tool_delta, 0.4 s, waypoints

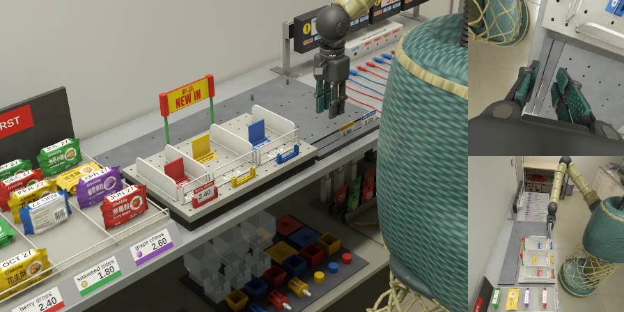R 214 896 1681, 0 100 -1, -66 1 75, 32. Camera 975, -2 52 85, 100 4 0

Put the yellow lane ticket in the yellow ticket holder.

R433503544500499500500
